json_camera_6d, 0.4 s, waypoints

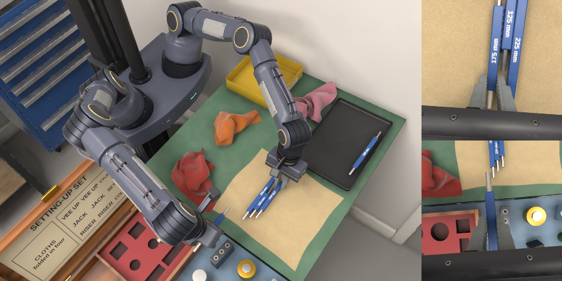R 2 221 962, 33 25 91, 78 48 -41, 13. L 217 134 1177, -3 68 73, -78 -47 41, 13. Camera 1091, -10 -55 -83
{"right": {"position": [0.002, 0.221, 0.962], "rotation": [0.536, -0.843, 0.037, 0.779, 0.477, -0.408], "gripper": 0.013}, "left": {"position": [0.217, 0.134, 1.177], "rotation": [-0.625, 0.558, -0.546, -0.780, -0.473, 0.409], "gripper": 0.013}}

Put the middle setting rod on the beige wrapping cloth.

{"right": {"position": [0.001, 0.221, 0.962], "rotation": [0.545, -0.838, 0.029, 0.769, 0.487, -0.414], "gripper": 0.000}, "left": {"position": [0.217, 0.134, 1.177], "rotation": [-0.623, 0.557, -0.549, -0.782, -0.470, 0.410], "gripper": 0.028}}
